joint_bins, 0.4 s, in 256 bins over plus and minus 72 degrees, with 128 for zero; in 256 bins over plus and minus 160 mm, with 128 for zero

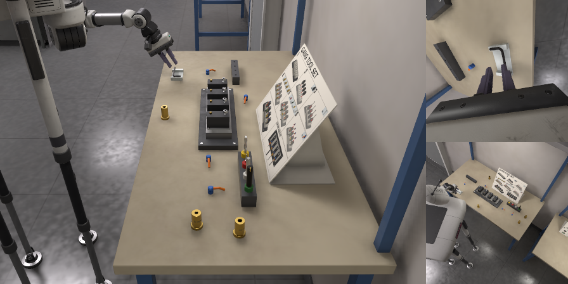R joints -95 81 93 134 106 65 77, 645 114 925, 45 -21 -87, -78 38 -50, 20. Torso joints 677. Base. Camera 122 -1378 1610, 35 74 -57, 90 -44 0

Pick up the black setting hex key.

127 125 133 127 133 125 129 45 128 128 128 128
